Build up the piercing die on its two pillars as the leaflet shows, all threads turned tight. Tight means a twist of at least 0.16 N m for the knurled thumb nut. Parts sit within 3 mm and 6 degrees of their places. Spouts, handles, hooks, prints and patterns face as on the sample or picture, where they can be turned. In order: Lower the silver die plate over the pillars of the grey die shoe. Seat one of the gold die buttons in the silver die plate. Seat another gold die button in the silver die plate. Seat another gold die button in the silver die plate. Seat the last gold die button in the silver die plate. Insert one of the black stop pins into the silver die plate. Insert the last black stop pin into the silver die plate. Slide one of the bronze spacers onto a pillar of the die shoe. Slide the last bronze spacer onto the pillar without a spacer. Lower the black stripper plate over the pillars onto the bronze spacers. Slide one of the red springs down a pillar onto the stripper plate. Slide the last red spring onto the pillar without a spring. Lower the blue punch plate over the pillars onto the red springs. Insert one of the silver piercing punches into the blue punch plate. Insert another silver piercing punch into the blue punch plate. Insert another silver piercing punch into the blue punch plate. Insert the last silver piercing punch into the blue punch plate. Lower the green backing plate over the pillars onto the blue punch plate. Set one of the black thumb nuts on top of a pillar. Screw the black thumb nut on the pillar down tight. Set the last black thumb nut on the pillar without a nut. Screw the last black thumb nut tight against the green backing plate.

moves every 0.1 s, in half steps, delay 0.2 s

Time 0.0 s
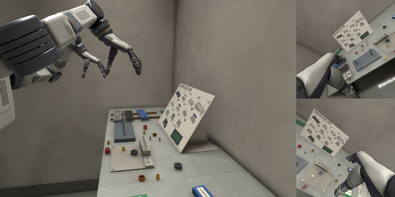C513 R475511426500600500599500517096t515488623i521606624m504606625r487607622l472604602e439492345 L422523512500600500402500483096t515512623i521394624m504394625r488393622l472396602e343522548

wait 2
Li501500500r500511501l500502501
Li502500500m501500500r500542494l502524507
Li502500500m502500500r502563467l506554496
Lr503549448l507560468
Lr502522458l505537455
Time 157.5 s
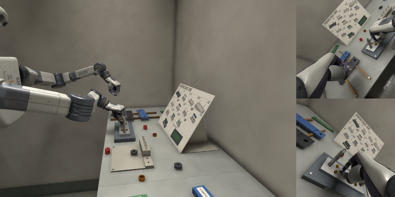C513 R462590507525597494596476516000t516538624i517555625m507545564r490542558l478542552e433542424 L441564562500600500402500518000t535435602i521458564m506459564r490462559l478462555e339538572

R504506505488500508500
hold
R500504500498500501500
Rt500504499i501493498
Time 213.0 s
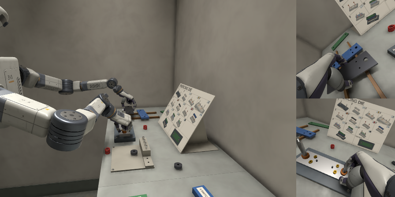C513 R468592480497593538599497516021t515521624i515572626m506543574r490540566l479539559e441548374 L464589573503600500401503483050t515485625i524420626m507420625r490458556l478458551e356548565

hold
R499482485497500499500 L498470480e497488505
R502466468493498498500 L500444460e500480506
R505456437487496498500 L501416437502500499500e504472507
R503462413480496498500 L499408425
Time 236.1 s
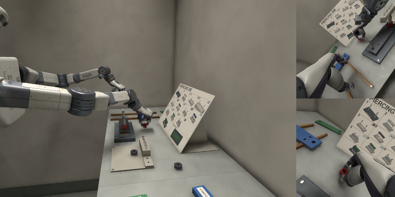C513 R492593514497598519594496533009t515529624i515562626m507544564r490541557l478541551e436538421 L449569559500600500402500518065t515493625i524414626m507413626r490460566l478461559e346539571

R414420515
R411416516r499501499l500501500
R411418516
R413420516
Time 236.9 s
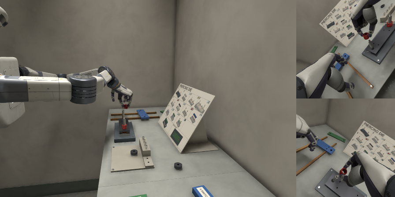C513 R462565519497598519594496533009t515529624i515562626m507545563r489543556l478542551e439525418 L449569559500600500402500518065t515493625i524414626m507413626r490460566l478461559e346539571

R496514501
hold
hold
hold
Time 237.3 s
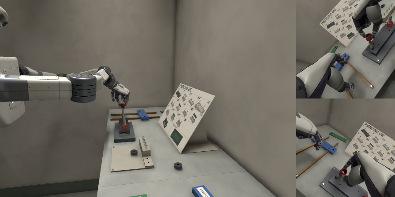C513 R461566520497598519594496533009t515529624i515562626m507545563r489543556l478542551e439525418 L449569559500600500402500518065t515493625i524414626m507413626r490460566l478461559e346538571

R500508500501500504500
R503514501502500506500
R503522501502500506500
R503522501
R500524500
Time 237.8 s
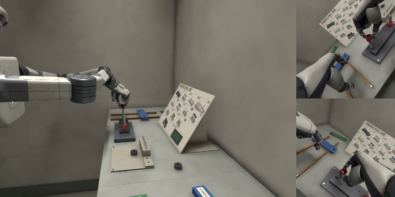C513 R461568520495598520594498533009t515529624i515562626m507545563r489543556l478542551e439527418 L449569559500600500402500518065t515493625i524414626m507413626r490460566l478461559e346538571

R499524498502500499500
R499536498504500501500
R501548497507500502500e502528487
R501556497512500505500e503534484
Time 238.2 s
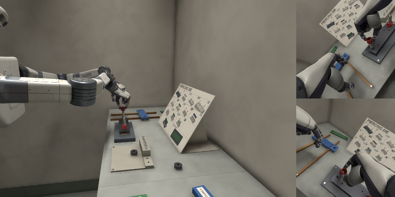C513 R461573520494598521594498533009t515529624i515562626m507545563r489543556l478542551e439530417 L449569559500600500402500518065t515493625i524414626m507413626r490460566l478461559e346538571

R501550497514500504500
R499540498509500503500
R500528500
R500514500
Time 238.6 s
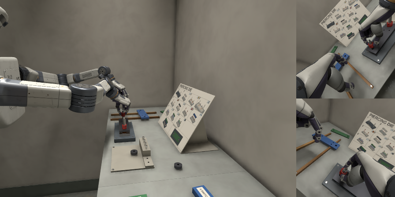C513 R461583520492596528594499533009t515529624i515562626m507545563r489543556l478542551e439536414 L449569559500600500402500518065t515493625i524414626m507413626r490460566l478461559e346539571

Rt502507498i501493498
R500500500t500502499i500498499
Rt500499500i500501500
Rt500497500i500503500
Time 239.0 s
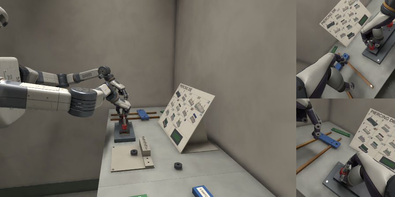C513 R461585520492596528594499533010t515529624i515562626m507545563r489543556l478542551e439537414 L449569559500600500402500518065t515493625i524414626m507413626r490460566l478461559e346539571

Rt500495500i500505500
Rt500492500i500509500m500498503r500498504l501498503
Rt500496500m500499503r500499504l501497504
Ri500504500m499499509r500498507l500499503
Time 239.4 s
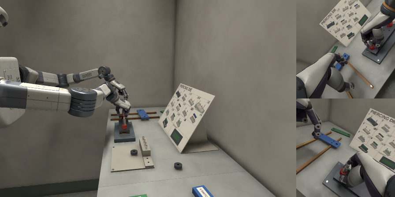C513 R461585520492596528594499533018t515523624i515568626m507544564r490542557l478542552e439537414 L449569559500600500402500518065t515493625i524414626m507413626r490460566l478461559e346539571

Rm499499507l500500502
Rm500500506r500499505l500500502
Rr500500502
Rm500501502r500500502l501500502
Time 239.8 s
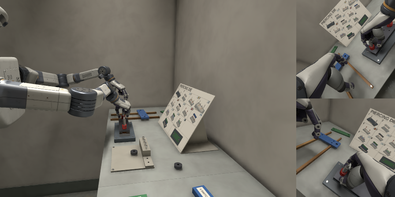C513 R461585520492596528594499533021t515522624i515572626m506543572r490540563l478540555e439537414 L449569559500600500402500518065t515493625i524414626m507413626r490460566l478461559e346539571

hold
Rl500500502
Rl500500502 L512506505500498500500t500503500i500497500m500498500
L532516515500490500500
L559528525499484498500
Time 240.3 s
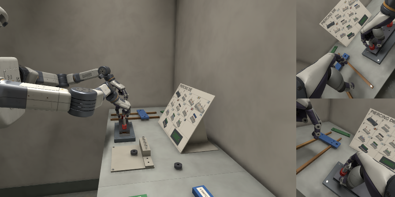C513 R461585520492596528594499533021t515522624i515572626m506544574r490540566l478540558e439537414 L449569559500600500402500517066t515493625i524413626m507413626r490460566l478461559e346539571

Rl501499501 L580538533499476498500
L590544538499474498500
L595546541501472497500
L595546541501472497500
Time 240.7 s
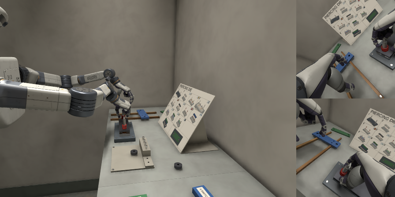C513 R461585520492596528594499533021t515522624i515572626m506544574r490540566l479539560e439537414 L465576566501600499400501502070t515496625i524411626m507411626r490460566l478461559e358542566

L595544541501472497500
L590544538501472497500
L581540537501474496500
L561540526503480497500
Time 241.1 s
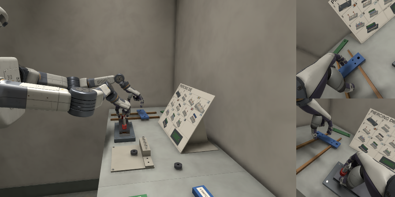C513 R461585520492596528594499533021t515522624i515572626m506544574r490540566l479539560e439537414 L482585573502600499401502484070t515496625i524411626m507411626r490460566l478461559e375543556

L535538516
L515532508
hold
hold
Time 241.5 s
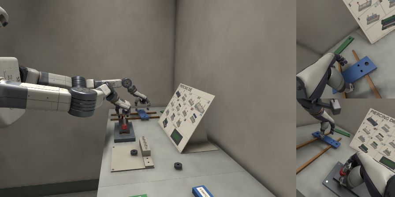C513 R461585520492596528594499533021t515522624i515572626m506544574r490540566l479539560e439537414 L488591576503600500403503478070t515496625i524411626m507411626r490460566l478461559e385542548

hold
hold
L499514504
L498530507
L500540506500498500500
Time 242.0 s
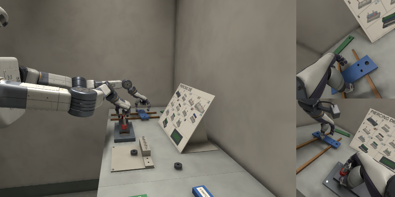C513 R461585520492596528594499533021t515522624i515572626m506544574r490540566l479539560e439537414 L488592576503600501403503478070t515496625i524411626m507411626r490460566l478461559e385543548

L499536503
L500522500
hold
hold
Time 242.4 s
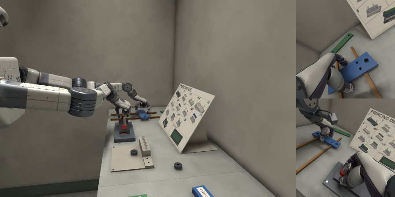C513 R461585520492596528594499533021t515522624i515572626m506544574r490540566l479539560e439537414 L488598577503600501403503477070t515496625i524411626m507411626r490460566l478461559e385545546

Lt500496500i500504500m500505500
hold
Lt500496500i500504500m500505500
Lt500496500i500504500m500505500
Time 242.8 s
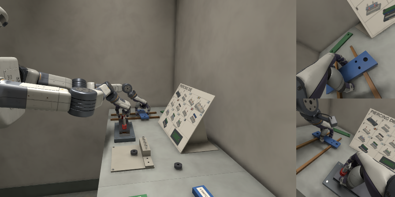C513 R461585520492596528594499533021t515522624i515572626m506544574r490540566l479539560e439537414 L488599577503600501403503477063t515493625i524414626m507415626r490460566l478461559e386545546

Li500505500m500505500
Lt500496500m500506500
Lt500496500i500505500m500500499
L500500500t499496500i500500499
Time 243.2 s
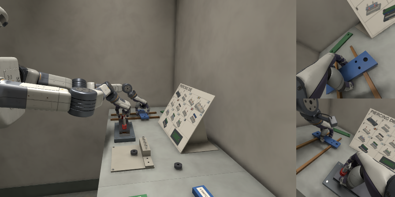C513 R461585520492596528594499533021t515522624i515572626m506544574r490540566l479539560e439537414 L488599577503600501403503477055t516488625i524419626m507419626r490460566l478461559e386545546

Lt499500500m500502500
Lt500488499i499507500m499509499r500500498l501500499
Lt502475495i499514499m499515497r500500497l501500497
Lt503466492i499518498m499519495
Lr500500497l501500497
Lt503465491i498519497m500520495r500500497
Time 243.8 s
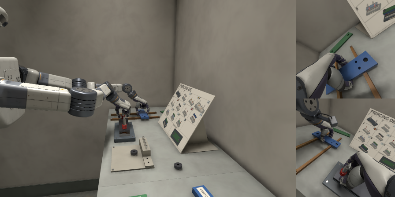C513 R461585520492596528594499533021t515522624i515572626m506544574r490540566l479539560e439537414 L488599577503600501403503477051t515486625i524420625m506420625r490460564l479461558e386545546

Ll500500498
Lr500500497l500500498
hold
Lr499500497l500499498
